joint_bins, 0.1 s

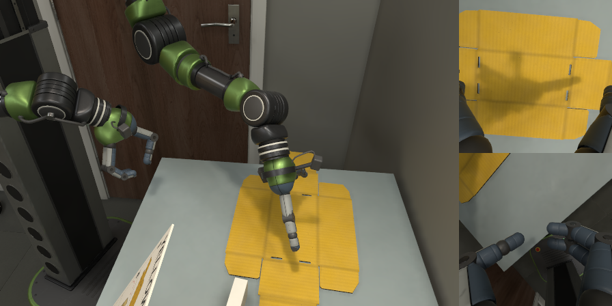R joints -25 -33 130 25 -49 120, 356 -84 940, 42 0 -91, -34 -93 -16, 29, tips 0 -24 129, 12 23 131, -12 23 131. L joints -21 30 58 25 -50 106, 709 -14 894, 39 13 -91, 25 -97 -3, 126, tips 0 103 127, 12 -102 129, -12 -102 129. Torso joints 719. Base. Camera 818 -578 1476, -35 72 -61, 90 43 -1

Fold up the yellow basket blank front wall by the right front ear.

128 128 128 128 128 128 59 128 128 128 128 128 128 128 128 128 128 129 121 130 133 125 255 128 128 128 128 128 128 128 128 128 128 128 128 128
